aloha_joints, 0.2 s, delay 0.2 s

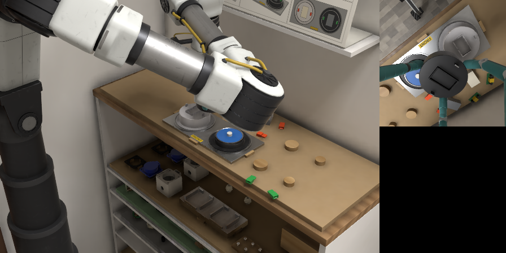R joints 50 43 -65 127 59 -101 50, 475 -133 986, 10 2 -99, 91 40 10, 78, tips 0 -44 198, 39 24 199, -39 24 199. Torso joints 497. Base. Camera -375 -1000 1688, 56 63 -55, 74 -67 -2
[0.869, 0.753, -1.129, 2.222, 1.024, -1.759, 0.873, 0.45, 0.000, -0.044, 0.198, 0.039, 0.024, 0.199, -0.039, 0.024, 0.199, 0.497, 0.000, 0.000, 0.000]

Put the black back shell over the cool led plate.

[0.742, 0.888, -1.083, 2.218, 0.957, -1.672, 1.032, 0.36, 0.000, -0.022, 0.195, 0.008, 0.006, 0.192, -0.008, 0.006, 0.191, 0.497, 0.000, 0.000, 0.000]
